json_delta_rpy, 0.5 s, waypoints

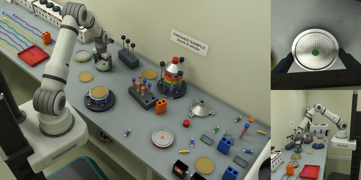R 528 330 21, 1 0 -100, 26 -97 0, 110. Base. Camera -146 -852 1203, 43 54 -72, 79 -62 0

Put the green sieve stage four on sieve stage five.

{"arm": {"position": {"x": 9.5, "y": 2.8, "z": -0.4}, "rotation": {"roll": 0.0, "pitch": 0.1, "yaw": -0.2}, "grip": 0.88}, "base": {"forward": 0.1, "left": 0.0, "turn_left": 0.0}}
